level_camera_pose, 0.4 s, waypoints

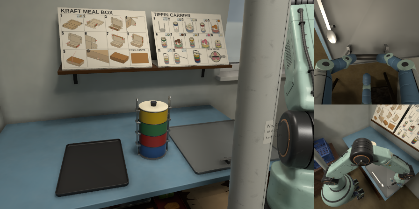R 474 410 909, -1 100 -1, 36 1 93, 48, tips 0 -32 147, 27 16 147, -27 16 147. Base. Camera 545, 1 37 93, 100 -3 0
R618603477499600499536501593048t500500500i500500500m500500500 B500500500

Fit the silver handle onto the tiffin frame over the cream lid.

R619615478500600500536500593048
